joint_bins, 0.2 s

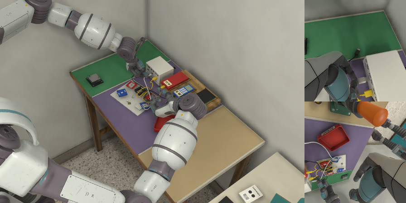R joints 46 28 -30 88 -82 89 -21, 678 -27 212, 21 97 -6, -65 10 -75, 12, tips 21 35 153, 23 81 155, 9 54 93. L joints 92 41 -112 82 -108 54 -19, 800 238 48, 40 -53 -75, 11 -78 62, 0, tips 24 -49 134, 27 -66 137, 9 -56 79. Torso joints 551. Base. Camera 87 -815 1234, 40 55 -74, 82 -58 1

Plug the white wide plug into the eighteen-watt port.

128 128 128 128 128 128 128 26 128 128 128 128 128 128 128 128 128 128 128 128 126 129 128 126 0 128 127 127 128 129 127 128 128 128 128 128 128 128
